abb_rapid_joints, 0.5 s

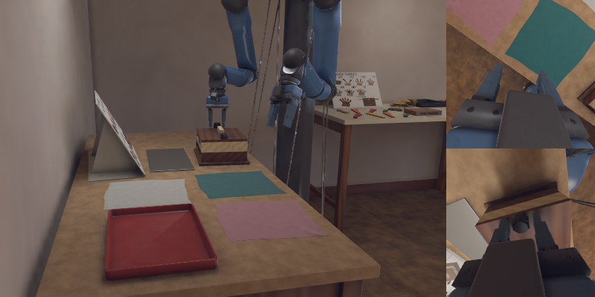R joints -11 -33 134 0 -100 150, 230 -185 121, 1 0 -100, -66 75 0, 44. L joints 5 -11 131 0 -94 -20, 439 250 209, 44 4 -90, -22 -96 -15, 64. Torso joints 801. Base. Camera 1623 966 460, -76 -61 -24, -63 78 1
T_ROB_R: MoveAbsJ [-11.5,-33.1,133.9,0.0,-100.3,150.2], vmax, fine, tool0;
T_ROB_R: g_MoveTo 44.4;
T_ROB_L: MoveAbsJ [5.5,-10.7,130.8,0.0,-94.2,-20.2], vmax, fine, tool0;
T_ROB_L: g_MoveTo 64.3;
Set_torso [801.3];
Set_base [0.0,0.0,0.0];

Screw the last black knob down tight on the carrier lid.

T_ROB_R: MoveAbsJ [-11.4,-33.1,134.0,0.1,-100.5,137.6], vmax, fine, tool0;
T_ROB_R: g_MoveTo 44.3;
